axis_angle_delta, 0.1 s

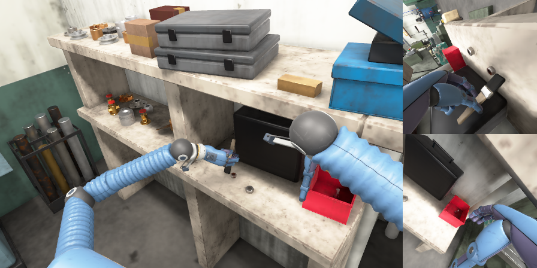R 632 -41 296, 0 0 -100, 100 0 0, 116, tips 15 -27 139, 23 111 142, 6 111 142, -11 111 137. L 774 383 93, 90 15 -40, -10 99 14, 15, tips 15 -27 144, 24 -58 142, 6 -56 142, -9 -36 57. Camera 98 -236 816, 54 63 -55, 71 -70 -10

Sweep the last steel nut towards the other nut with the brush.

right position: 0.0 0.0 0.0; rotation: 0.81 -0.58 0.06 0.1
left position: 0.2 -1.3 -0.1; rotation: -0.10 0.50 -0.86 1.2; gripper: 0.1; thumb: 0.2 -2.1 -0.1; index: -0.2 1.1 -0.4; middle: 0.0 1.0 -0.5; ring: 0.0 0.0 0.0
